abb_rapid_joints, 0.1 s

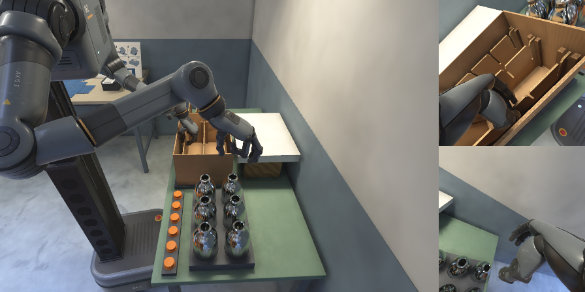R joints -12 56 -1 128 25 -78 55, 478 -403 446, -1 0 -100, 90 -44 0, 62, tips 17 8 123, 27 86 125, 6 86 124, -13 40 67. L joints -3 23 -48 96 5 -61 32, 369 90 143, -33 7 -94, -89 30 34, 13, tips 17 -30 123, 25 -60 124, 6 -59 124, -13 -41 60. Torso joints 913. Base. Camera 333 -850 832, 17 77 -61, 98 -21 1
T_ROB_R: MoveAbsJ [-12.4,56.2,-1.4,128.2,25.2,-77.5,55.2], vmax, fine, tool0;
T_ROB_R: g_MoveTo 61.6;
T_ROB_R: Set_thumb [17.0,7.8,123.2];
T_ROB_R: Set_index [27.1,86.0,124.7];
T_ROB_R: Set_middle [5.6,85.9,124.4];
T_ROB_R: Set_ring [-13.1,40.4,66.5];
T_ROB_L: MoveAbsJ [-3.4,22.9,-48.0,95.8,5.3,-60.8,32.1], vmax, fine, tool0;
T_ROB_L: g_MoveTo 12.8;
T_ROB_L: Set_thumb [17.2,-30.1,123.4];
T_ROB_L: Set_index [24.7,-60.1,123.6];
T_ROB_L: Set_middle [5.6,-58.9,123.7];
T_ROB_L: Set_ring [-13.3,-41.0,59.8];
Set_torso [912.7];
Set_base [0.0,0.0,0.0];

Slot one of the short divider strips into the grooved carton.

T_ROB_R: Set_thumb [17.1,7.7,123.1];
T_ROB_R: Set_index [27.0,86.1,124.7];
T_ROB_R: Set_middle [5.6,85.9,124.2];
T_ROB_R: Set_ring [-13.1,40.4,66.6];
T_ROB_L: MoveAbsJ [-3.4,22.9,-48.0,95.9,5.3,-60.8,32.1], vmax, fine, tool0;
T_ROB_L: Set_thumb [17.2,-32.1,123.4];
T_ROB_L: Set_index [24.4,-61.0,124.3];
T_ROB_L: Set_middle [5.6,-61.3,124.5];
T_ROB_L: Set_ring [-13.3,-40.0,65.8];
Set_base [-0.2,0.0,0.0];
